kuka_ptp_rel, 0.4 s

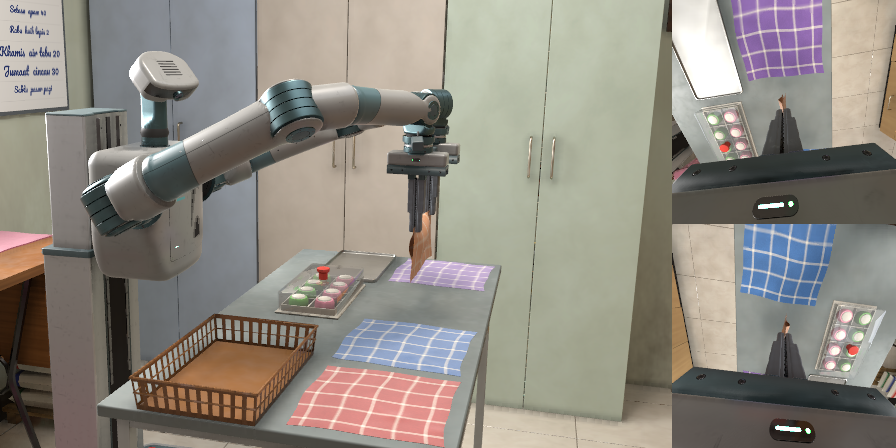R joints 120 6 -111 69 -56 85 -30, 667 13 211, 0 1 -100, -100 7 0, 2. L joints 113 32 -99 78 -71 97 -48, 681 216 211, 0 -2 -100, 100 -7 0, 2. Torso joints 558. Base. Camera 830 -1644 569, -20 96 -21, 98 21 2

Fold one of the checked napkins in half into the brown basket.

R: PTP_REL {A1 -0.04, A2 0.29, A3 0.00, A4 0.17, A5 -0.02, A6 -0.08, A7 -0.12}
R: GRIP(3.5)
L: PTP_REL {A1 0.00, A2 -0.31, A3 -0.02, A4 -0.18, A5 -0.01, A6 0.06, A7 0.11}
L: GRIP(3.5)
SET_base({forward 0.9, left -6.1, turn_left -3.43})
